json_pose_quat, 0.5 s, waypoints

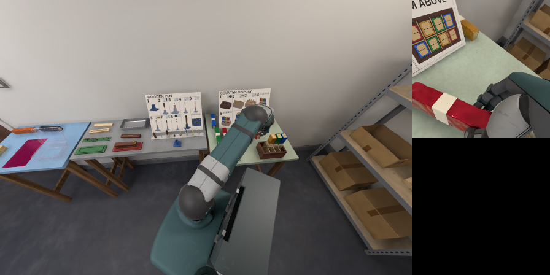R -70 -668 80, 41 2 -91, -69 -64 -33, 26, tips 16 28 123, 24 69 125, 7 69 125. Base. Head -64 50. Camera -27 103 855, 28 -58 -77, -90 -44 0
{"arm": {"position": [-0.070, -0.668, 0.080], "rotation": [0.098, -0.887, 0.412, -0.185], "gripper": 0.026, "thumb": [0.016, 0.028, 0.123], "index": [0.024, 0.069, 0.125], "middle": [0.007, 0.069, 0.125]}, "base": [0.000, 0.000, 0.000], "head": [-1.117, 0.874]}

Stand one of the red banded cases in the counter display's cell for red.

{"arm": {"position": [0.019, -0.620, 0.155], "rotation": [0.039, -0.981, 0.168, -0.084], "gripper": 0.011, "thumb": [0.016, 0.041, 0.120], "index": [0.023, 0.061, 0.123], "middle": [0.007, 0.062, 0.123]}}
